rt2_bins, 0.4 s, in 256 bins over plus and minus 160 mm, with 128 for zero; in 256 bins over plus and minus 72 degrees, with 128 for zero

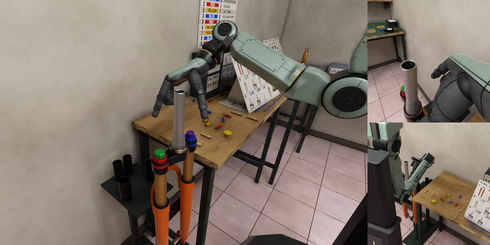R 510 102 382, -20 47 -86, 92 40 0, 82, tips 19 -13 147, 20 125 148, 8 53 89, -14 48 80. Base. Camera 300 551 622, 35 -80 -48, -91 -42 3

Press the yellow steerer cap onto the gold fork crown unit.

0 108 84 109 125 126 128 132 128 140 129 128 115 129 128 128 128 128 128 128 128 128 128
